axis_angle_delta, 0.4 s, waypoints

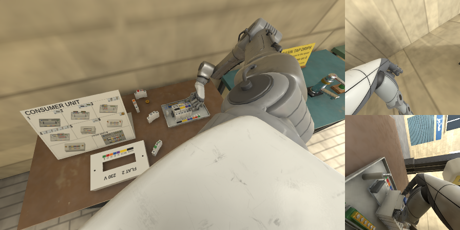R 390 -463 69, 28 62 -73, -89 45 5, 28, tips 13 19 134, 16 78 135, 7 48 68, -11 47 60. L 378 538 671, 84 -53 7, -54 -84 7, 104, tips 9 10 133, 25 -112 135, 6 -113 135, -11 -113 131. Base. Head -43 58. Camera 101 -47 759, 38 -36 -85, -69 -73 0

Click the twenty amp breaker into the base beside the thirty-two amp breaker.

right position: -0.1 -0.4 1.8; rotation: -0.05 0.07 -1.00 1.1; gripper: 4.5; thumb: -0.2 -1.2 0.0; index: 0.0 1.4 0.0; middle: 0.0 0.0 0.7; ring: 0.0 -0.3 0.8
left position: 0.0 0.0 0.0
base: 0.0 0.0 0.0
